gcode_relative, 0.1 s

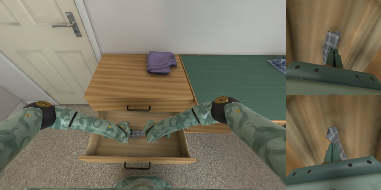R 420 -46 602, 34 0 -94, -94 1 -34, 2. L 414 103 601, 33 0 -94, 94 -1 33, 3. Base. Head 0 52. Camera 178 0 1282, 62 0 -78, 0 -100 0

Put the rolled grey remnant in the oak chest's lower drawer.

T1 G91 G1 X1.5 Y-0.4 Z-7.6 A0.0 B-0.4 C0.0 S5.5
T2 G91 G1 X1.3 Y-0.2 Z-8.0 A0.0 B-0.5 C0.0 S0.0
